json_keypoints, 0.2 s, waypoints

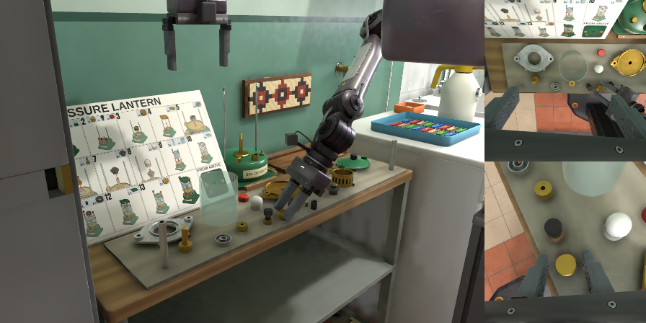R 309 140 30, 22 54 -81, 92 -39 -1, 41. L 434 276 361, 2 0 -100, -9 -100 0, 110. Base. Camera -243 740 433, 72 -61 -33, -65 -76 0
{"right": {"points": [282.9, 74.7, 126.7, 281.5, 151.7, 29.8, 337.5, 128.1, 29.3]}, "left": {"points": [431.0, 276.1, 480.8, 428.3, 211.0, 360.9, 439.6, 340.5, 360.7]}, "base": [0.0, 0.0, 0.000]}

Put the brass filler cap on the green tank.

{"right": {"points": [283.0, 73.5, 123.2, 281.9, 150.4, 26.2, 337.8, 126.7, 25.8]}, "left": {"points": [430.8, 275.6, 481.0, 428.2, 210.6, 361.0, 439.5, 340.1, 361.0]}, "base": [-0.4, 0.4, 0.000]}
